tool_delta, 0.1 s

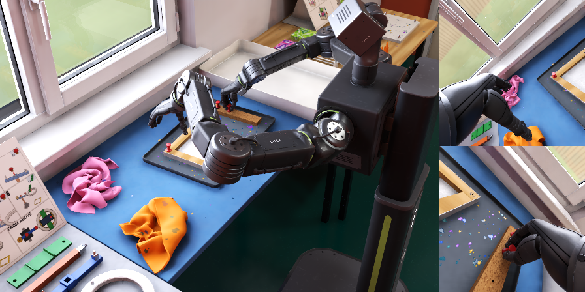R 20 1155 1748, 0 100 0, -87 0 50, 6, tips 13 29 105, 18 48 106, 3 47 106, -11 47 102, -23 48 92. L -155 937 1319, 0 100 0, 86 0 -50, 81, tips 13 10 103, 18 -89 104, 3 -90 105, -11 -90 102, -24 -88 86. Base. Camera 1193, -1 61 79, 100 1 0

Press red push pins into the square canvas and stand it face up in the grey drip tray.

R500500500500500500494t500502500i500496500m500498500r500495500l500495500 L500500500 B500500500
